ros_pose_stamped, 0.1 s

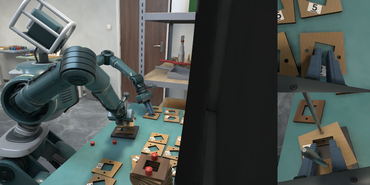R 386 -23 847, 18 71 -68, 97 -23 1, 22. L 539 173 807, 39 -31 -87, -63 -77 0, 10. Base. Camera 393 -896 1281, 6 95 -31, 100 -6 1
right_pose: {position: {x: 0.3857, y: -0.0232, z: 0.8472}, orientation: {x: -0.717, y: -0.569, z: -0.319, w: 0.243}}
right_gripper: {position: 0.0215}
left_pose: {position: {x: 0.5394, y: 0.1728, z: 0.8071}, orientation: {x: 0.910, y: -0.325, z: 0.243, w: 0.085}}
left_gripper: {position: 0.0101}
base: {forward: 0.0000, left: 0.0000, turn_left: 0.000}

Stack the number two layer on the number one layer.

right_pose: {position: {x: 0.3866, y: -0.0228, z: 0.8222}, orientation: {x: -0.718, y: -0.569, z: -0.319, w: 0.242}}
right_gripper: {position: 0.0261}
left_pose: {position: {x: 0.5428, y: 0.1699, z: 0.7971}, orientation: {x: 0.910, y: -0.325, z: 0.244, w: 0.085}}
base: {forward: -0.0001, left: 0.0001, turn_left: 0.000}
